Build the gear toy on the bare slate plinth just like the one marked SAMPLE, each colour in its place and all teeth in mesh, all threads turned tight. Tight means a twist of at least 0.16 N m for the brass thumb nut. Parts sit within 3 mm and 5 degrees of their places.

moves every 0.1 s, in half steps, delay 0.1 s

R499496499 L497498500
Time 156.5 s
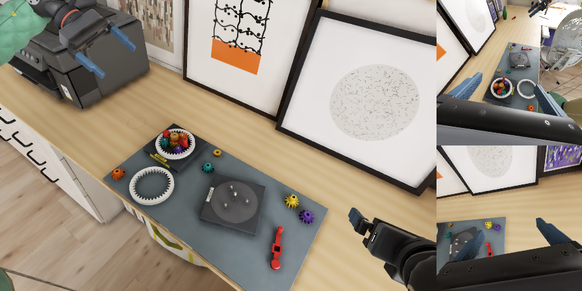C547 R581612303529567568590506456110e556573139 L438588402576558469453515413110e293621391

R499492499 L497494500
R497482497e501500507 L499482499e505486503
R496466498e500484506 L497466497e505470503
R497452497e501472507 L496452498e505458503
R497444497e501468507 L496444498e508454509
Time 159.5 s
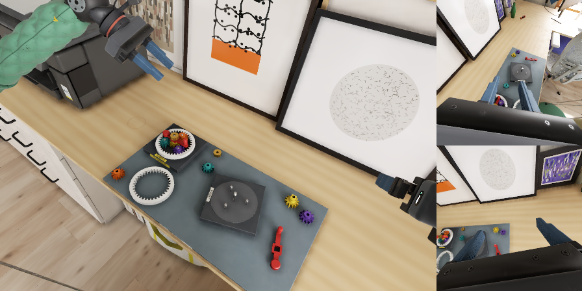C547 R581585303529567568590506456110e556545139 L473587387573564477464508407040e320611392

L581564462500490506500
L580562463498490504500
L580562463498488504500
L580562463498488504500
L581562462498490504500
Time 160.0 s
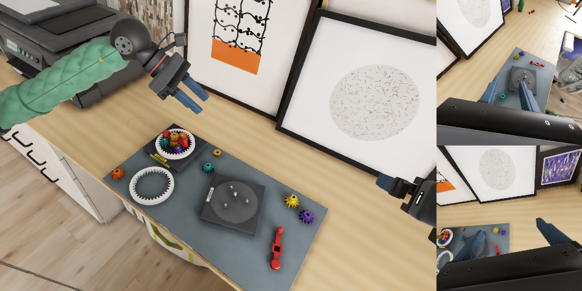C547 R581585303529567568590506456110e556545139 L498606376572567484473505404040e345625383

L581562462498490504500e587540457
L578560465500488506500e585538454
L578562465500488506500
L581562465498488504500
L580562463498490504500
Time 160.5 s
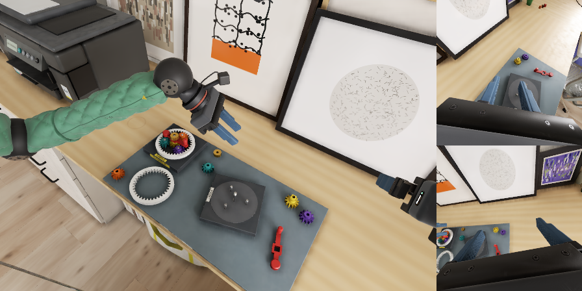C547 R581585303529567568590506456110e556545139 L520623367570571489482503402040e365634371

L580562463498490504500
L580562463498488504500
L580560463500488503500e578518443
L581562462500488503500e581514441
L580562463500488503500e578510443
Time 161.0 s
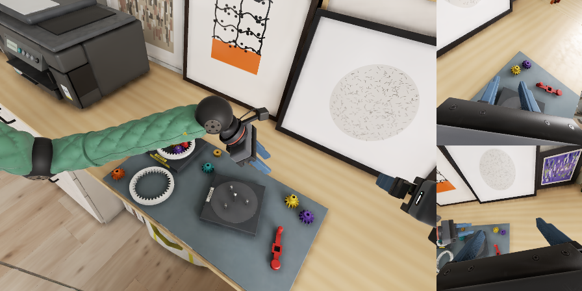C547 R581585303529567568590506456110e556546139 L542640357568573495492501400040e384639358

L575560467499490501500e575506449
L567556470499490501500
L551546479499492501500
L530534486
L512518495500498500500
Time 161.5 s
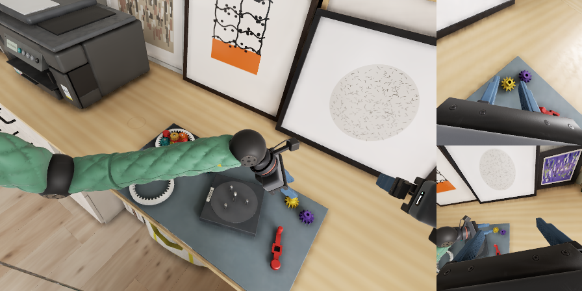C547 R581585303529567568590506456110e556546140 L558654350567574499499500400040e397640348

hold
hold
hold
hold
hold
hold
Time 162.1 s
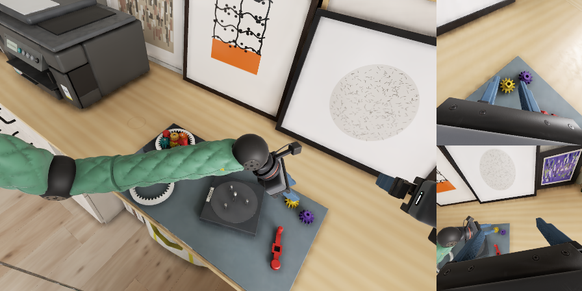C547 R581585303529567568590506456110e556546140 L559656350567575499499500400040e398640347

L497494500
hold
hold
hold
L499496499500508500500
L503496497501518501500
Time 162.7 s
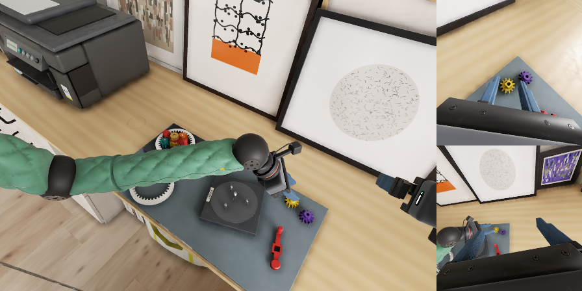C547 R581585303529567568590506456110e556546140 L559655350567575499499500400040e398640348

R497496500 L506496497501526501500
L507500496500530500500
L506504497499526499500
L504512496500520500494
L500518497500512500500
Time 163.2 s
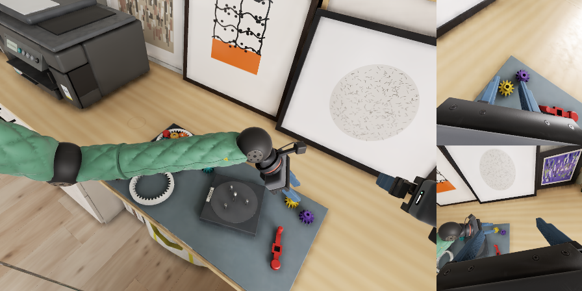C547 R581585303529567568590506456110e556546140 L561656349565575486479500402040e400636356

L497524500
L496528501
L497522500
L497514500
hold
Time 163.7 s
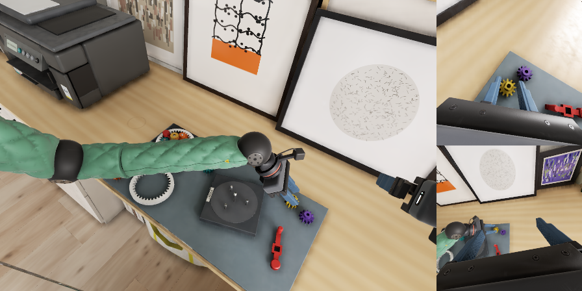C547 R581585303529567568590506456110e556546140 L561663349564575483473500404034e400636357

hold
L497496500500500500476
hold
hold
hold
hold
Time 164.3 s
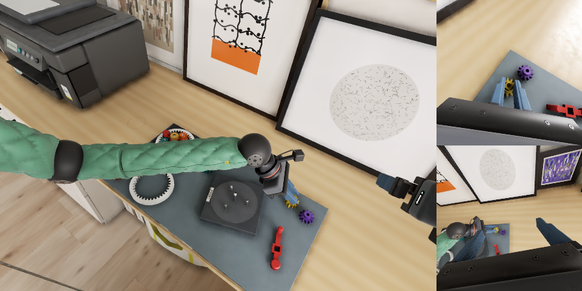C547 R581585303529567568590506456110e556546140 L561663349564575483473500404018e400636357

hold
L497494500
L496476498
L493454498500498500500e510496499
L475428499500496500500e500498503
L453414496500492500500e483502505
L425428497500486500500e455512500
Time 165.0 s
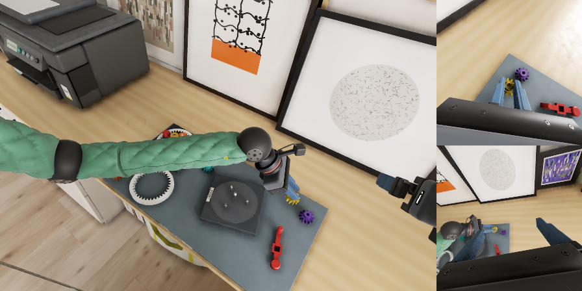C547 R581585303529567568590506456110e556546140 L559655348564575484475500403018e399636357

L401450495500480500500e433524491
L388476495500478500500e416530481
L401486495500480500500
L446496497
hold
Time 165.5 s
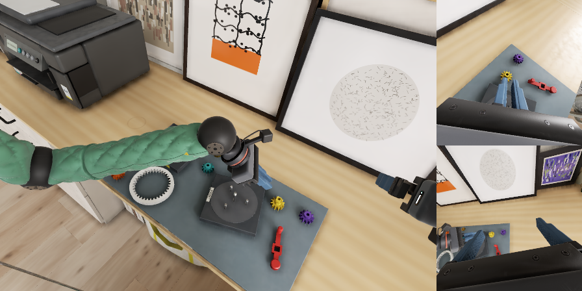C547 R581584303529567569590506456110e556546139 L536644347566575494491501400010e380642355

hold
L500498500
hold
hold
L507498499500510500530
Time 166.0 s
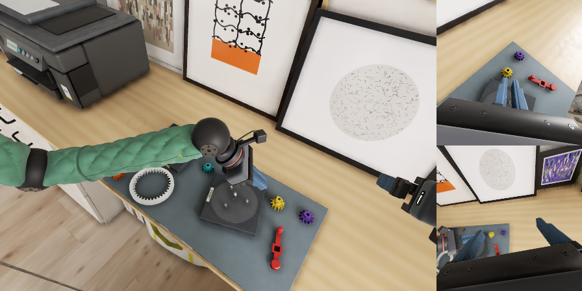C547 R581585303529567568590506456110e556546140 L534644348566575495492500400010e378642354

L521502500500522503500
L535506500500530503500
L541512501500536503500
L541520501500538500500
L535528500499536499500
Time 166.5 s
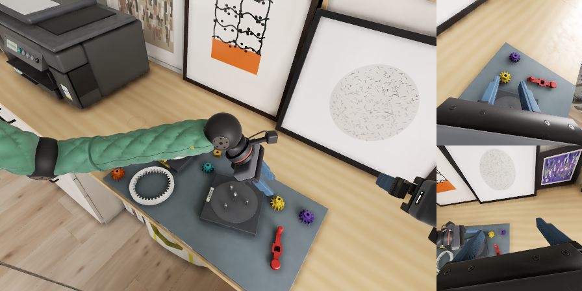C547 R581585303529567568590506456110e556546140 L541646347562577483473500404040e385637362

L524534500499524499500
L510534499499512499500
L501524499
L497508500499502499500
hold
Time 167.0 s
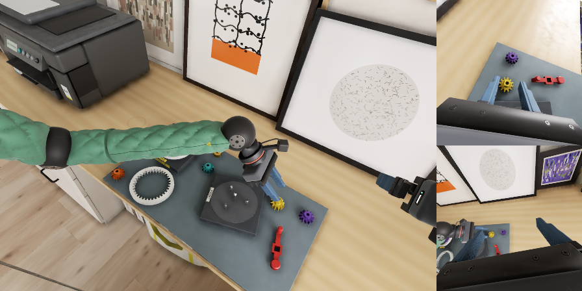C547 R581584303529567568590506456110e556545139 L547655347558576471455500411040e390633367

hold
L503508500501500499494
L506520497
L509528495e518506481
L509530495
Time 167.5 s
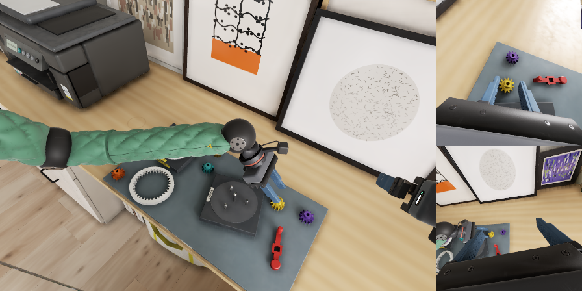C547 R581585303529567568590506456110e556546139 L548658347559576470455500411034e391634365

L504528496
L500520497
L499512499
hold
hold
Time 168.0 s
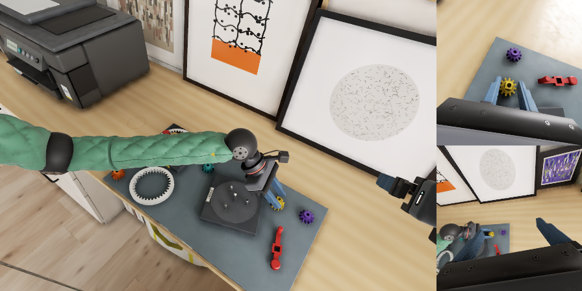C547 R581585303529567568590506456110e556546140 L550664347559576471455500411034e391635363

L497496500500500500476
hold
hold
hold
L497494500
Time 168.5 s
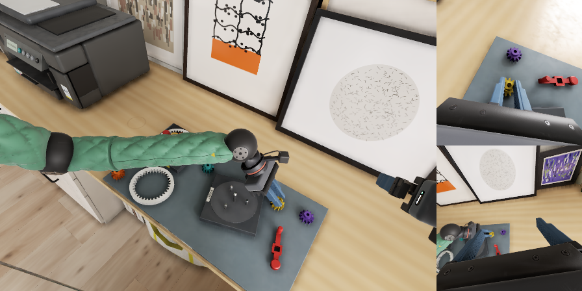C547 R581585303529567568590506456110e556546140 L550664347558576471455500411019e392635363

L497480500
L496462498
L486440499500498500500
L473424500500496500500
L450426502500492500500e475502509
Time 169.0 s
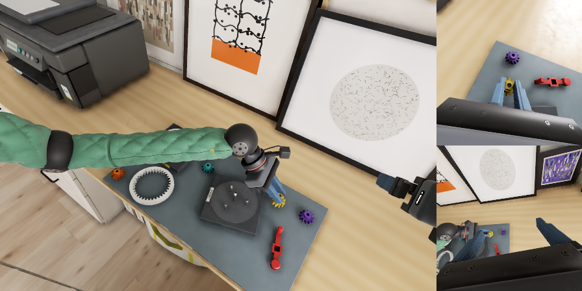C547 R581585303529567568590506456110e556546140 L549657346559576471455500411019e391634365

L429440499500488500500
L414464497500484500500
L408478499500484500500
L412492498500484500500
L422498497500486500500
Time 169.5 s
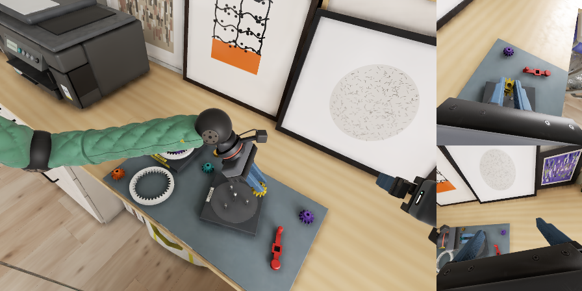C547 R581584303529567569590506456110e556546139 L531644346561576478466501406019e376637366

L438506499500490500500
L457508501500492500500
L479504500
hold
L497498500
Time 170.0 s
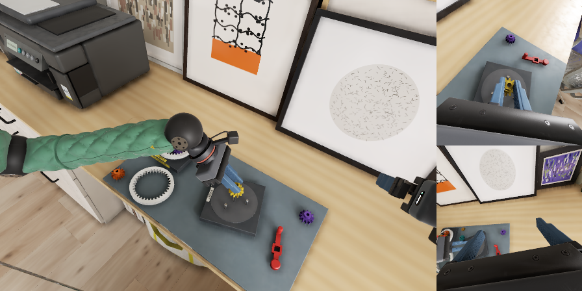C547 R581585303529567568590506456110e556546140 L518645346563576484474501403019e362639363

hold
L497498500
L497502500500498500500
L499508501499496499500
L499510501499496499500
L497508500
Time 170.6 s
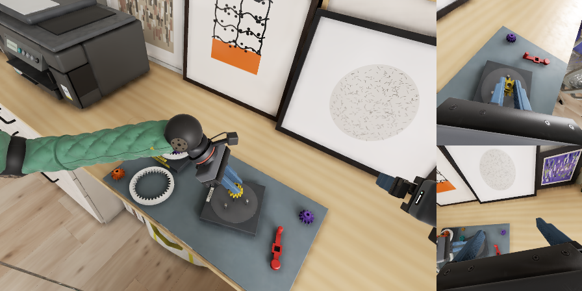C547 R581585303529567568590506456110e556546140 L518647346564576484476500403019e361640362

L497506500
L497506500
hold
L497500500
hold
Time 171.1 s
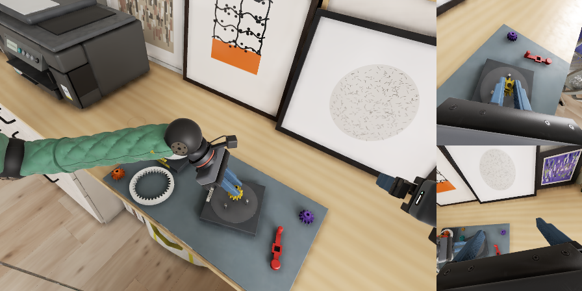C547 R581585303529567568590506456110e556546140 L518649346564575484476500403019e360640362

hold
L497508500
L497520500
L497528500
L497528500e504506486
L497524500
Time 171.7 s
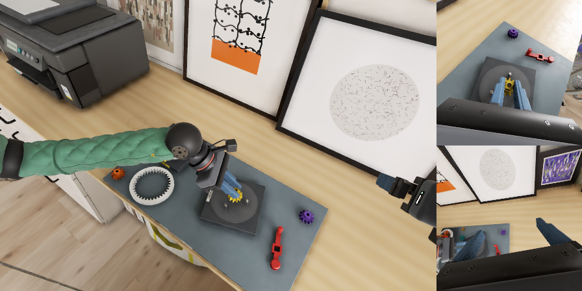C547 R581585303529567568590506456110e556546140 L518653346564575484476500403019e360640361

L497518500
L497512500
L497508500
hold
hold
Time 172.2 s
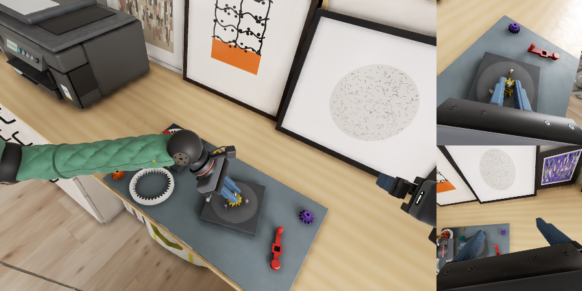C547 R581585303529567568590506456110e556546140 L518659346564575484476500403019e358641359

hold
L497496500500500500510
L497496500500500500505
hold
hold
L496490501500500500516
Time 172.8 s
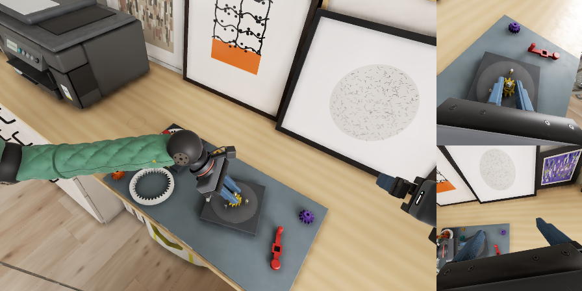C547 R581585303529567568590506456110e556546140 L518658346564576484476500403024e358641359

L489474502
L465468509500496503500
L430478520501492504500
L401492527500490506500
L394498528500490506500
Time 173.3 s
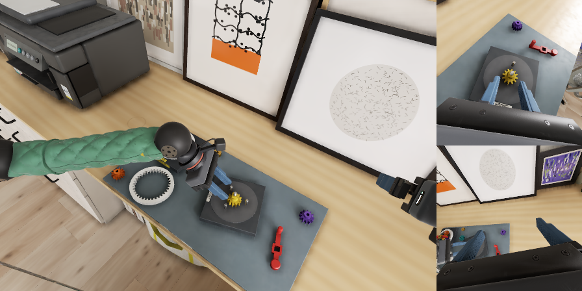C547 R581585303529567569590506456110e556546140 L505654350562577488481500402040e347639361

L392498530500490506500
L392502530500490506500
L395502530500490506500
L392502530501490507500e406470501
L391500531501490507500
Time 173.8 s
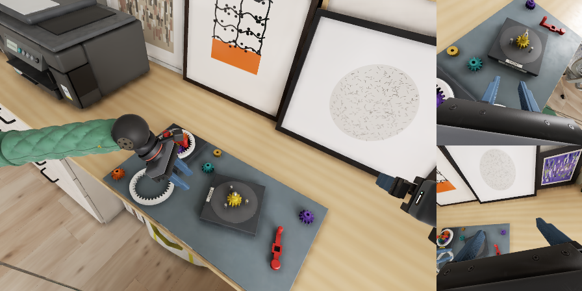C547 R581585303529567568590506456110e556546139 L477654358559581493490499401040e321633362

L394500528500490506500
L392502530500488506500
L392502530500488506500
L394502531501490504500
L394500531501490504500
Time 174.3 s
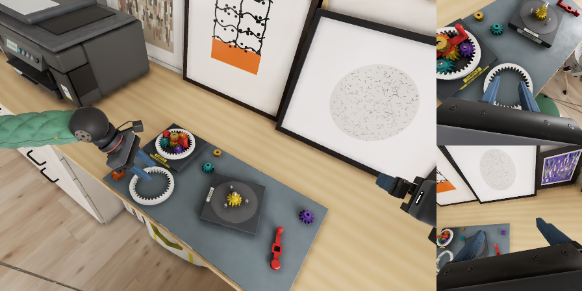C547 R581584303529567569590506456110e556546140 L449655366555583499500499400040e293619363

L395500530503490506500
L394500528503490506500
L411506524501490504500
L437512516500492503500
L466514509
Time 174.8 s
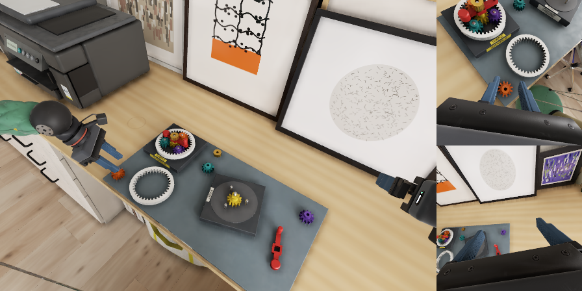C547 R581584303529567569590506456110e556546139 L427656372552585504508500400040e274603363

L486506505
hold
hold
hold
L504514496500500500494
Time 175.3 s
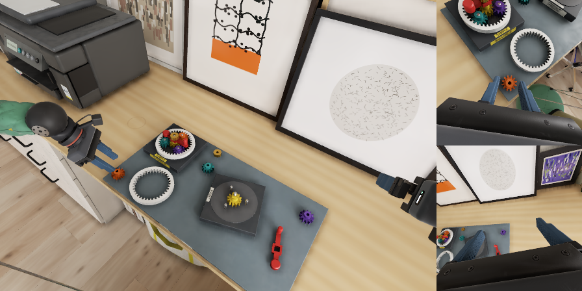C547 R581585303529567568590506456110e556546140 L425657373552586505509500400040e271599363

L509530495
L510536496
L506530500
L503518497
hold
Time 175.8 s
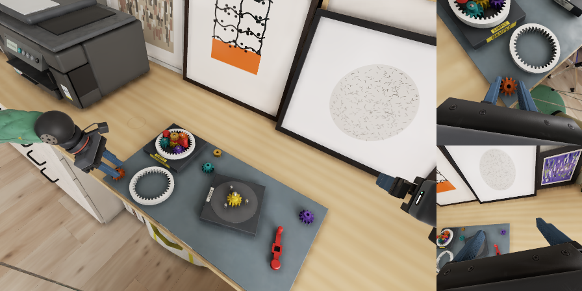C547 R581585303529567568590506456110e556546140 L427665372551586505509500400034e274605359

hold
L497498500500500500477
hold
hold
hold
L497494500
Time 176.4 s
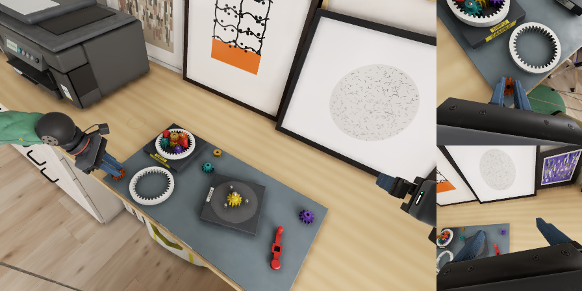C547 R581585303529567568590506456110e556546140 L427665372551586505509500400018e274605359

L497478500
L497458500
L503430497
L513410496
L537410491
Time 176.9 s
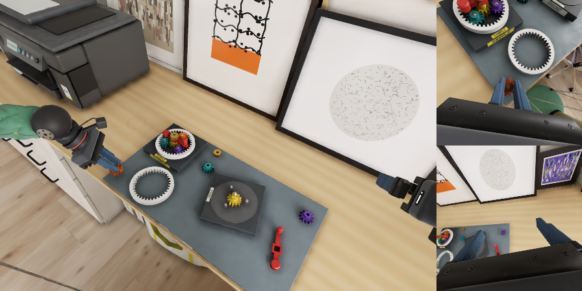C547 R581585303529567568590506456110e556546140 L427657372551586505509500400018e273603362

L562426482
L588452475
L599474473
L601490471
L604494469
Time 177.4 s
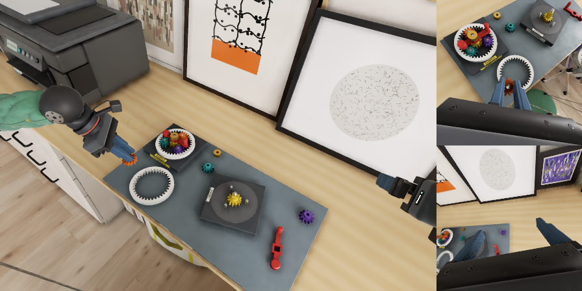C547 R581585303529567568590506456110e556546140 L448641367551586505509500400018e299621365

L602496470
L601496471
L604496472
L602498470
L602498470
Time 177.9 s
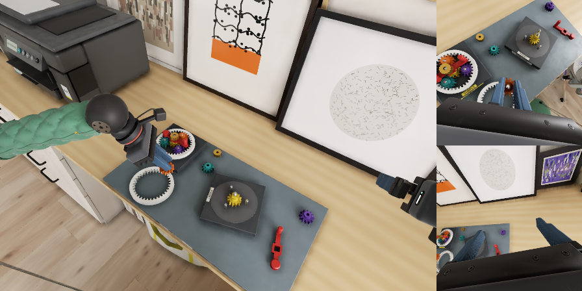C547 R581585303529567568590506456110e556546140 L473641360551586505509500400018e325634363

L601496471
L604496469
L602496470
L602496470
L601498471e613510476
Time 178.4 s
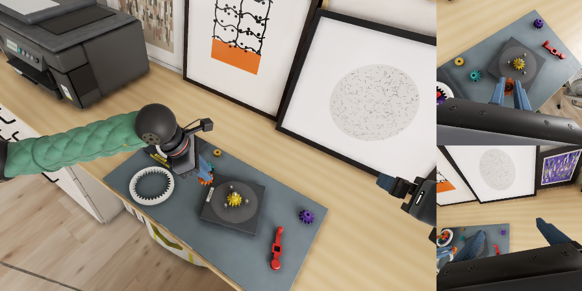C547 R581585303529567568590506456110e556546140 L500641352551586505509500400018e355641359

L594506472
L579516475e582492502
L559526482e557482527
L542536490e537488518
L520540495e517498498
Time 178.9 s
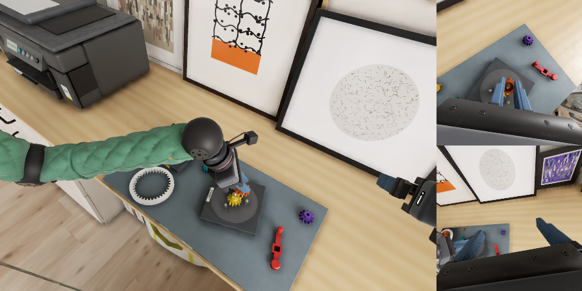C547 R581585303529567568590506456110e556546140 L524644345551586505509500400018e378640358

L506534497e505502490
L499520499e503502495
Le506500497
hold
hold
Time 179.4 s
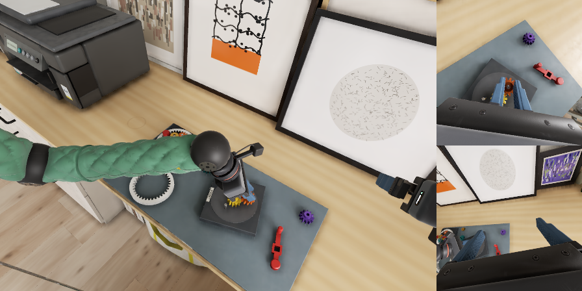C547 R581584303529567568590506456110e556546140 L527652344551586505509500400018e378640358

L497502500500498500500
L499506499
L499510499
L497510500
L497512500
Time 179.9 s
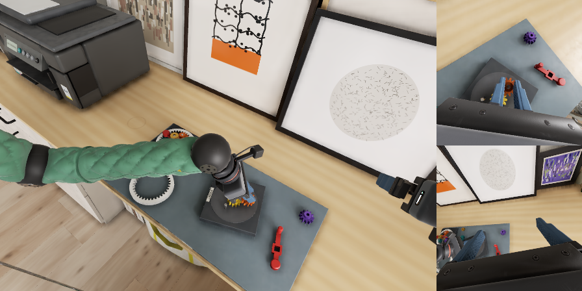C547 R581585303529567568590506456110e556546140 L527654344551586505510500400018e378641357

L497514500
L497514500
L497512500
L497510500
L497508500
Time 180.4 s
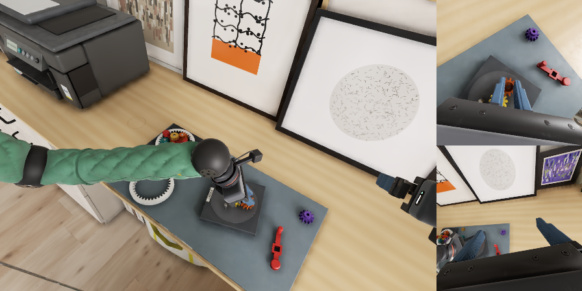C547 R581585303529567568590506456110e556546140 L527658344551586505509500400018e377641356

hold
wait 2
L497498500500500500510
L497498500500500500505
hold
hold
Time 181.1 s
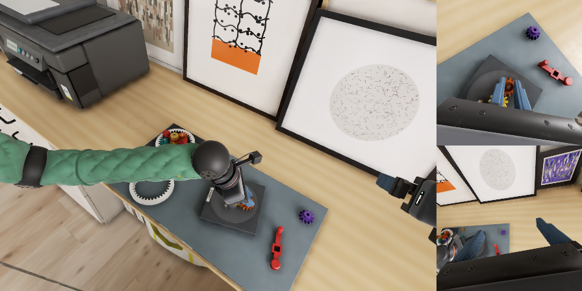C547 R581585303529567568590506456110e556546140 L527659344551586505509500400027e377641356

L497488500
L496470501
L485454513500500497516
L467444535500498494500
L450448555500496494500
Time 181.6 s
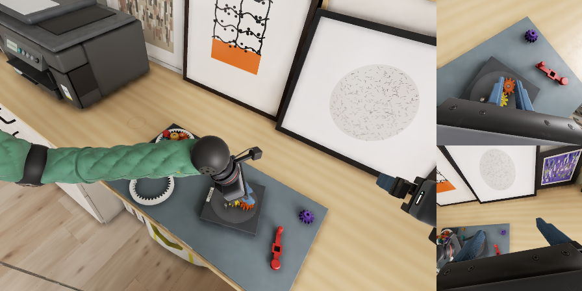C547 R581585303529567569590506456110e556546140 L525653346552585505510500400034e374640360

L438466569502494493500
L431482576500494492500
L426494580500494492500e419488527
L434498576502496493500e425488521
R499498499 L435504572502496493500
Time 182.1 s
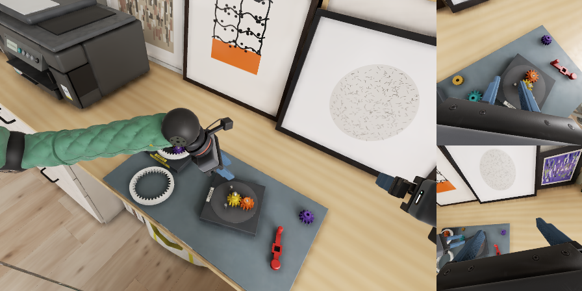C547 R581584303529567568590506456110e556546139 L509647365557582508515500401039e354637367

L441514569502496493500
L452530554500496494500
L464540541500496494500
L481540520
L491530505
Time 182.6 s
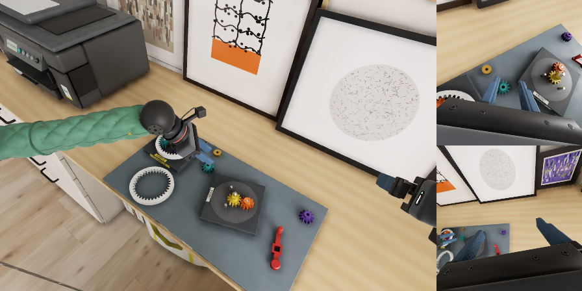C547 R581585303529567568590506456110e556546139 L497654379561578511518500402039e339634369

L496514501
hold
hold
hold
L501514501500500500494
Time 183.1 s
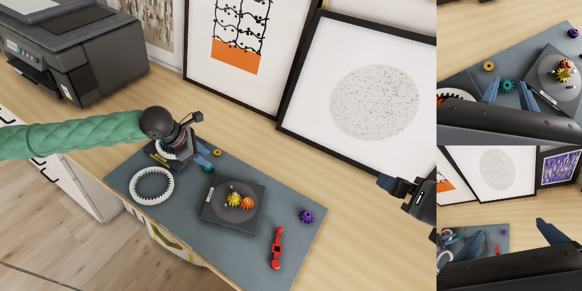C547 R581585303529567568590506456110e556546140 L496657380561578511518500402039e338634368

L504528502
L504534502
L504528502
L501518501
hold
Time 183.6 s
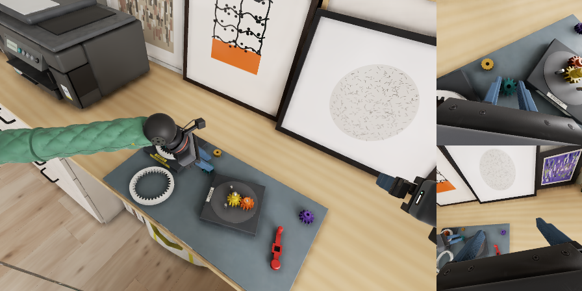C547 R581585303529567568590506456110e556546140 L498665380561578511518500402033e339635366

hold
L497496500500500500477
hold
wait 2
L499496499
L499480499
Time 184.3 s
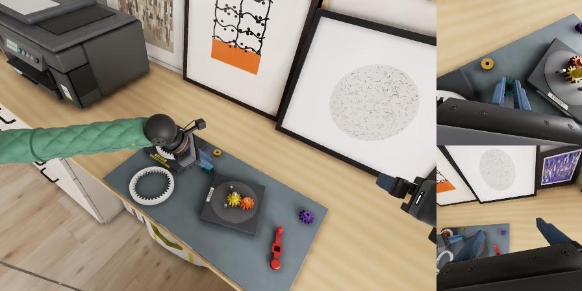C547 R581585303529567568590506456110e556546140 L498664380561579511518500402017e339635366

L500462494500504500500
L508450485500516503500
L516450473500526506500
L523458466501532507500
L523470463500536506500
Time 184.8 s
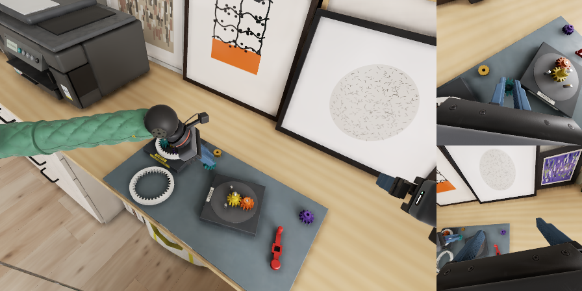C547 R581585303529567568590506456110e556546140 L501655376560580504505501400017e344631374

L523482463498538504500
L522488464500536503500
L522490462499536501500
L522492462497536500500
L523492463499538499500
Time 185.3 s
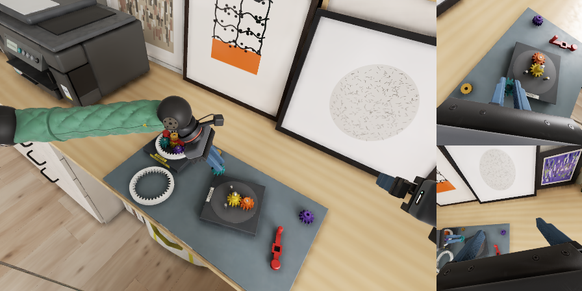C547 R581585303529567568590506456110e556546139 L507651366555582485473500404017e353626383

L523494463497536497500
L523494463496536496500
L522496462497536494500
L517500468497530494500
L513504475497524494500
